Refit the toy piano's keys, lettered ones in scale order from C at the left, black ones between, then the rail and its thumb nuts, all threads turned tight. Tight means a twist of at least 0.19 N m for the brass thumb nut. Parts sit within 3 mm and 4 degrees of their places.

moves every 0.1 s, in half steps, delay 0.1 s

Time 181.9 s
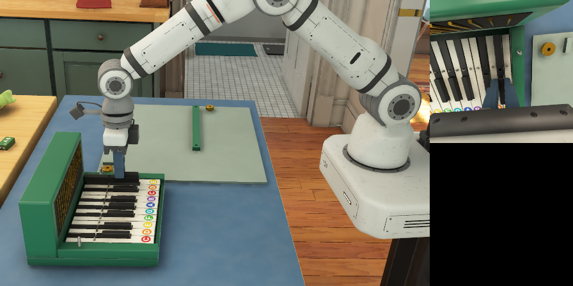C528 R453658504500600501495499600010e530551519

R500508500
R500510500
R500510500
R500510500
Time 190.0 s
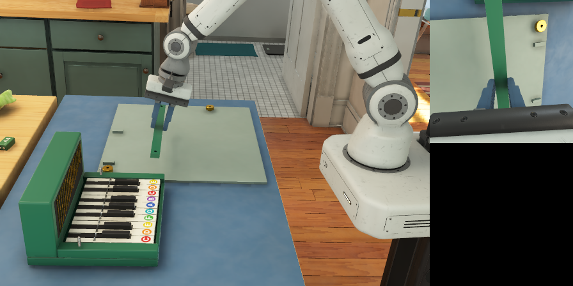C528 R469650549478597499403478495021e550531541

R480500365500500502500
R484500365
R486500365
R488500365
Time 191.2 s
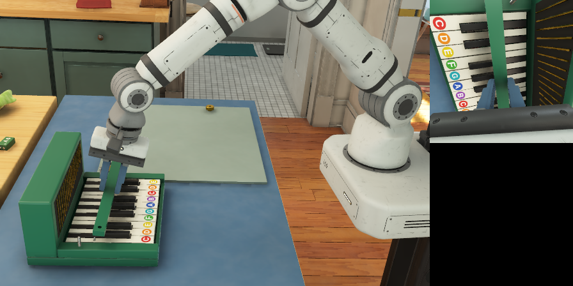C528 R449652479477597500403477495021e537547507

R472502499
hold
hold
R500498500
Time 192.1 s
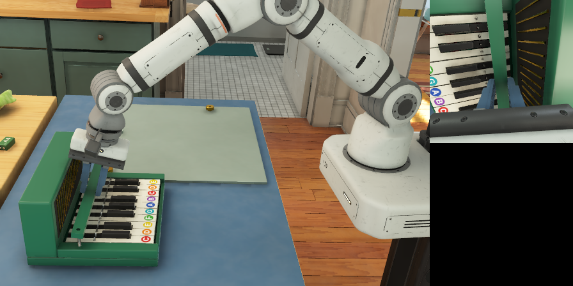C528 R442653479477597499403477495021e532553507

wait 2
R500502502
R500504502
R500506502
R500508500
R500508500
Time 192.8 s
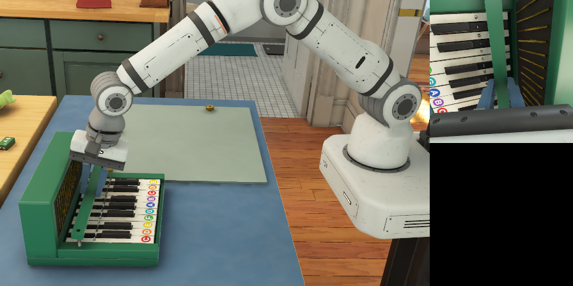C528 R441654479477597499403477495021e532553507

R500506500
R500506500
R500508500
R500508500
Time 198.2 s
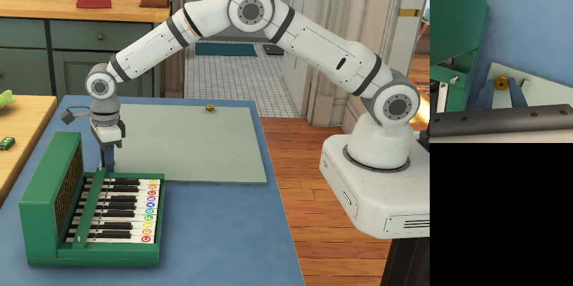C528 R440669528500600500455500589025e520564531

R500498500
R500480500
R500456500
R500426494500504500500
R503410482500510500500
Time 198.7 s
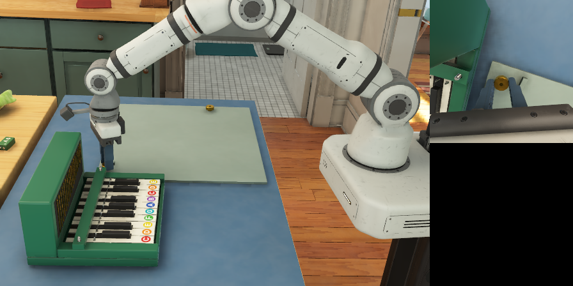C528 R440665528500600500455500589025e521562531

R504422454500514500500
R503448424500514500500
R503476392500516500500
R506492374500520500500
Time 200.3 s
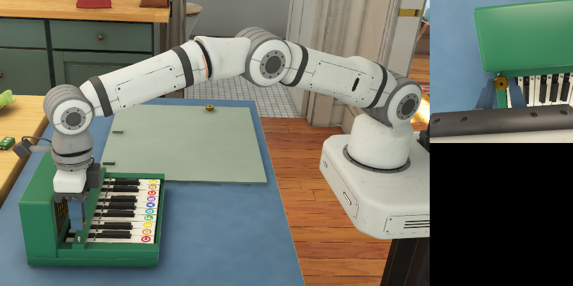C528 R443650447500600502495498600024e524579489

R500498500
hold
hold
hold
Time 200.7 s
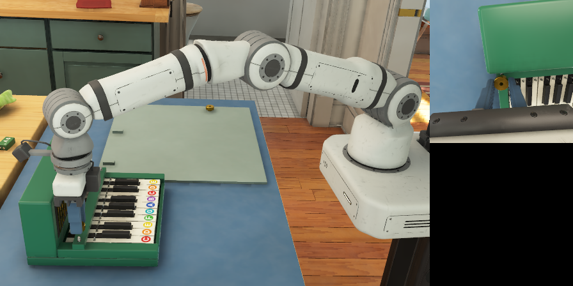C528 R443651447499600501495499600024e524580489

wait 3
R502500500
R502502500
R500506500
R500510502
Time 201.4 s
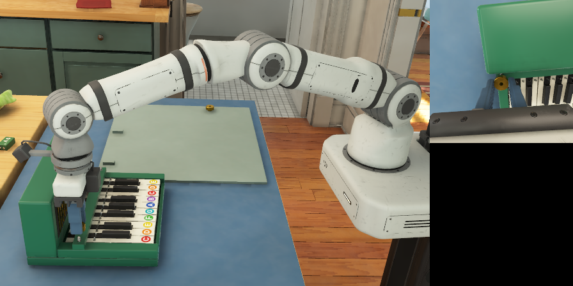C528 R443651447499600501495499600024e524579489

R500512502
R500510502
R500508500
R500506500
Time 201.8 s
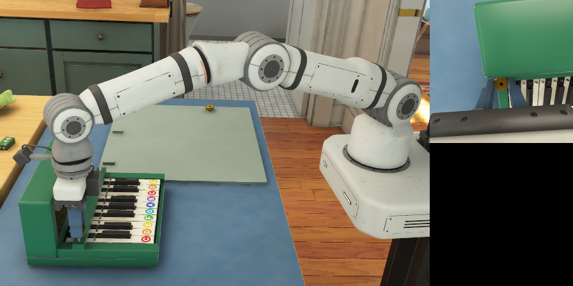C528 R443654447499600501495499600024e524580489

R498506500
R500506500
R500506500
R500508500
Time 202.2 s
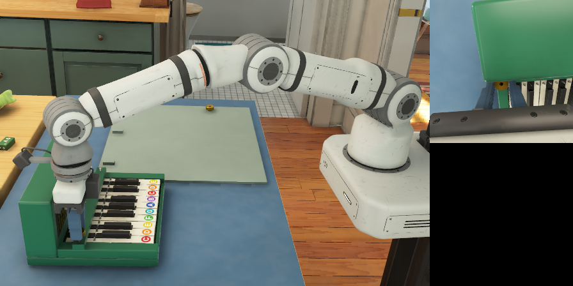C528 R443655447500600501495499600024e524581489

R500506500
R500498500
hold
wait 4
R500498500498546500500
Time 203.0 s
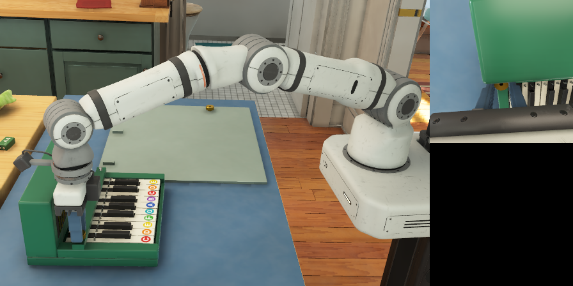C528 R443656447500600501495499600024e523581489

R500500500498592500500
R500500500498612498500
R500500500498614498500
R500500500500614500500
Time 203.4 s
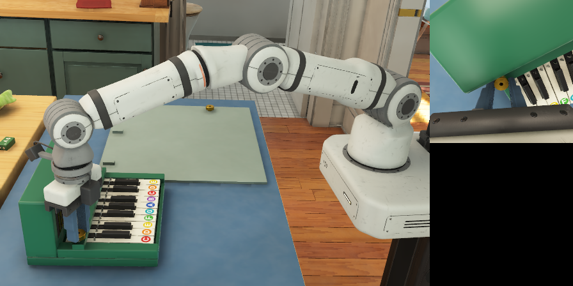C528 R443656447500600500546500589024e523582489

R500500500500614500500
R500500500500614498500
R500500500500614498500
R500500500500614500500
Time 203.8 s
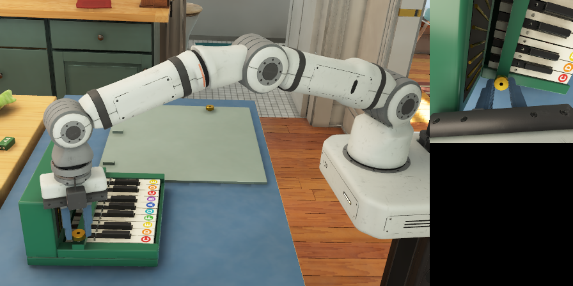C528 R443656446500600500597500526024e523582489

R500500500500614498500
R500500500500614498500
R500498500502606498500
R500498500502568498500
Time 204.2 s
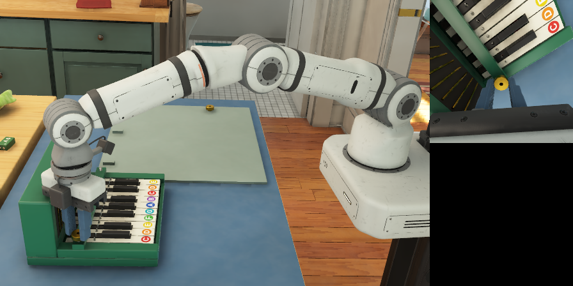C528 R442656447500600499584500446024e523581489

R500498500500526500500
hold
hold
hold
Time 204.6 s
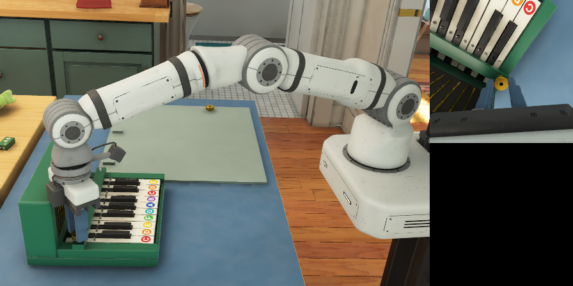C528 R442656447500600500564500423024e523582489

hold
hold
hold
hold
R500498500500500500510
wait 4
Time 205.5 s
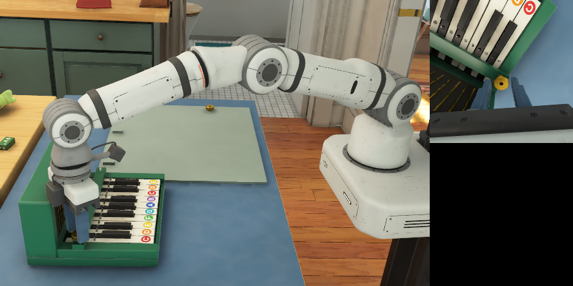C528 R442656447500600500564500423034e523582489

R502502500
hold
R500502500
R500502500
R500504500
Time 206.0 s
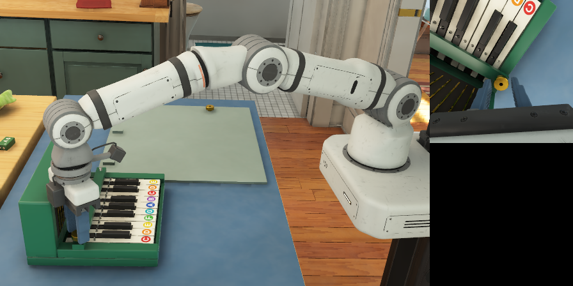C528 R442656446500600500564500423034e523582489

hold
R500502500
R500502500
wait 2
R502496500
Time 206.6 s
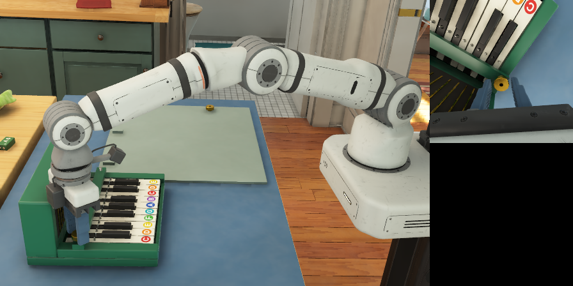C528 R442657446500600500564500423034e523582489

R502490500500492500500
R502488500500454500500
R502494500498412500500
R500500500498390500500
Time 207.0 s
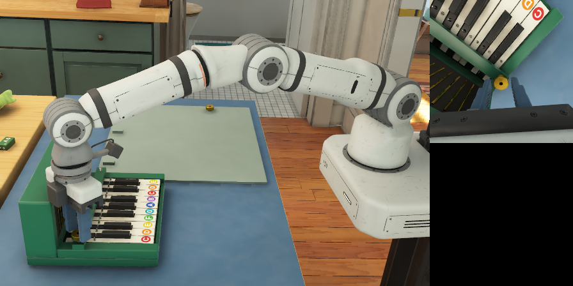C528 R443655446500600500580500440034e523581489

R500500502500384500500
R500500502500384502500
R500498500500384502500
R500498500500384500500
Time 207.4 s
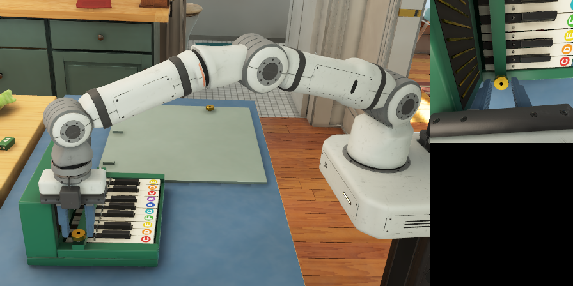C528 R442656447500600500598500519034e523581489

R500500500500384500500
R500502500498384500500
R502498500498384500500
R502498500500384502500
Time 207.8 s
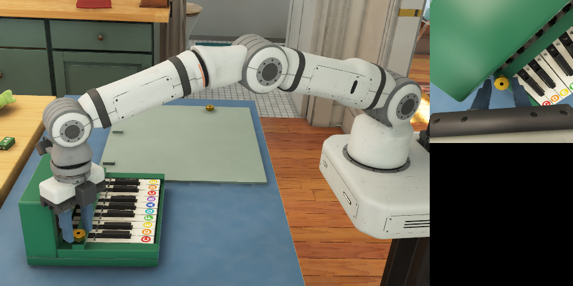C528 R442656447500600500551500586034e523582489

R500500500500384502500
R500500500500384500500
R500500502500386500500
R500498500500386502500
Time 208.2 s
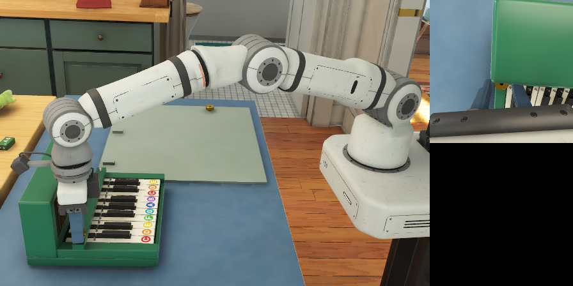C528 R442656447500600500469500595034e523582489

R502498500500384502500
R502500500500384500500
R500500500500384500500
R500500500500384500500
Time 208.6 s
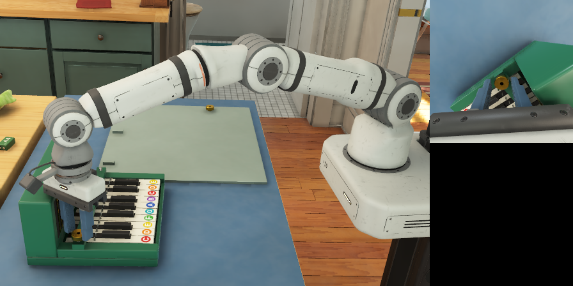C528 R443656447500600500408500540034e523581489

R500498500498384502500
R500500500498384502500
R500498500500384502500
R500500500500384502500
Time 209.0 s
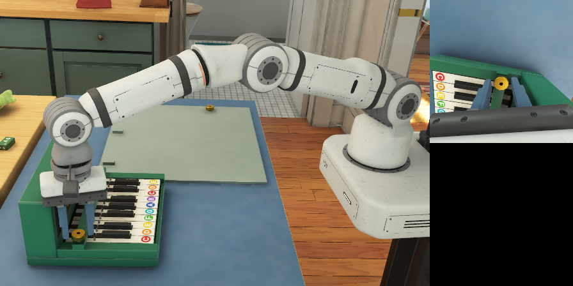C528 R442655447500600500409500458034e523581489

R500500500500384500500
R500500502500384500500
R500500500500392502500
R502498500500432502500
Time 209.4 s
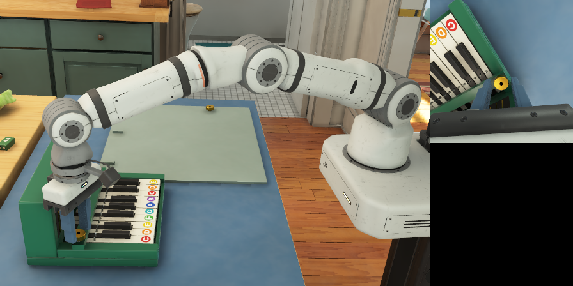C528 R442656447500600500471500404034e523582489

R502498500500474500500
hold
hold
hold
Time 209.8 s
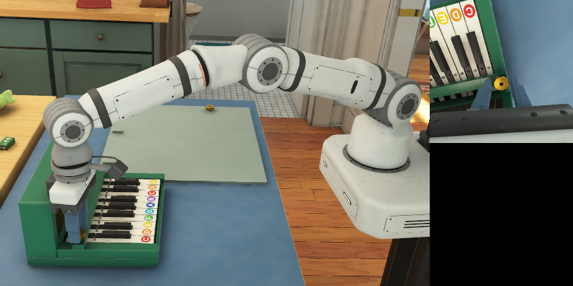C528 R443656447500600500491500400034e523581489

R500498500
R500498500500500500466
hold
hold
hold
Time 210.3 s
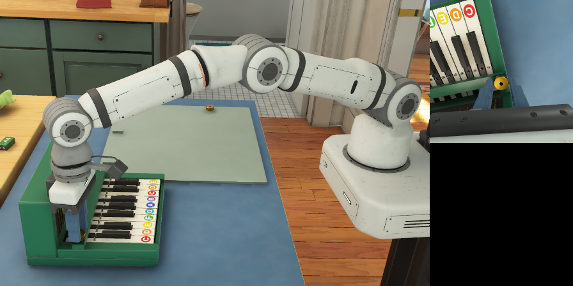C528 R443655447500600500491500400025e523581489

R500500500
hold
R500500500500526500500
R500500500500570500500
R500500500500604500500
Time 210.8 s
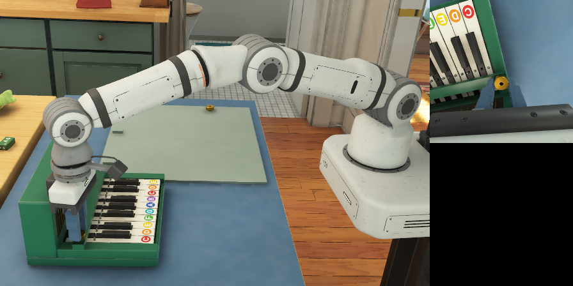C528 R443655447500600500485500401024e523582489

R500500500500614500500
R500500500500616500500
R500500500500616498500
R500500500500616498500
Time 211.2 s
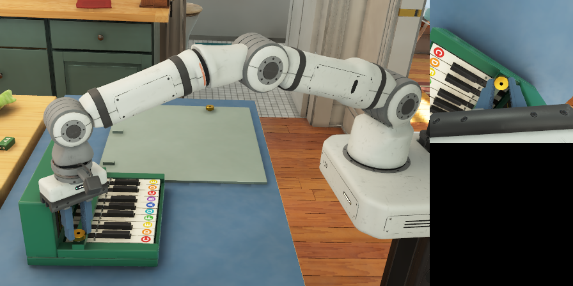C528 R443655447500600500426500433024e524581489

R500500500500616498500
R500500500500616498500
R500500500500616498500
R500500500500616498500
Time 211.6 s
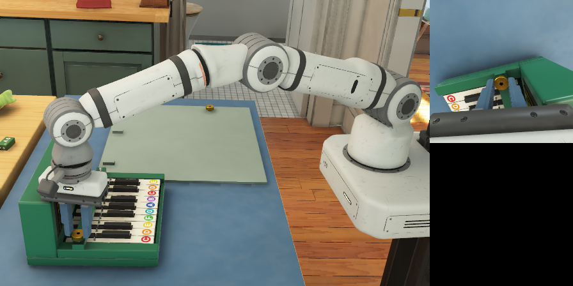C528 R442655447500600500401500512024e523581489

R500500500500616498500
R500500500500616498500
R502500500500616498500
R502500500500616498500
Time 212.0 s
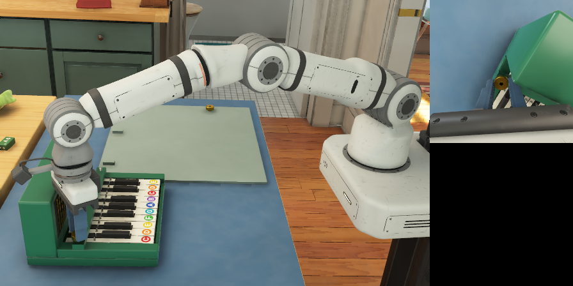C528 R442656447499600500452499588024e523581489

R502500500500616498500
R502500500500616498500
R502500500500616498500
R502500500500616498500
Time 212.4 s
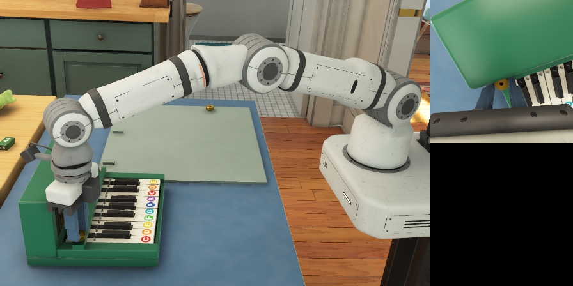C528 R442656447500600500534500594024e523581489

R502500500500616498500
R502500500500616498500
R502500500500616498500
R500500500500616498500
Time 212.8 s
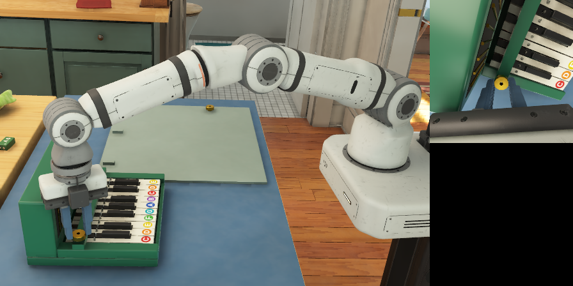C528 R442656447500600500593500537024e523581489

R500500500500616498500
R500500500500616498500
R500500500500616498500
R500500500500592498500
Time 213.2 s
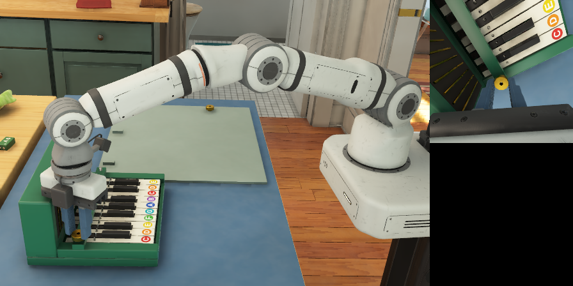C528 R443656447500600500589500455024e523581489

R500500500500546498500
R500500500500514500500
R500500500500502500500
hold
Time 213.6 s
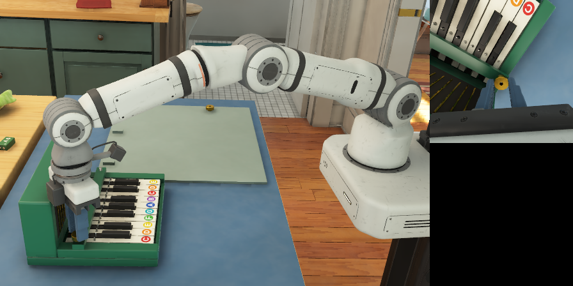C528 R443656447500600500563500422024e523581489

R500500500500498500510
hold
R500500500500500500500
hold
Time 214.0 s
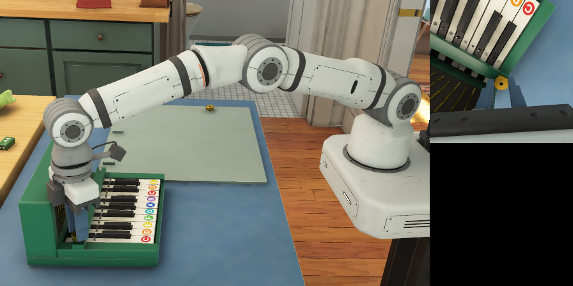C528 R443656447500600500564500423028e523581489

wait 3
R500500500
R502502500
R502504500
hold
